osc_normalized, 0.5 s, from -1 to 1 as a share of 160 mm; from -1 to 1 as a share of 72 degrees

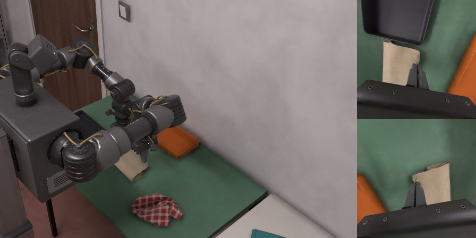R 501 -49 832, -1 0 -100, -100 2 1, 2. L 505 96 832, -1 0 -100, 100 -3 -1, 2. Base. Camera -439 -1146 2182, 57 55 -61, 72 -69 5

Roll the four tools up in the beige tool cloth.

[0.044, -0.002, -0.119, -0.001, -0.001, 0.001, 0.67, 0.047, -0.002, -0.118, 0.002, 0.000, 0.000, 0.66, 0.000, 0.000, 0.000]
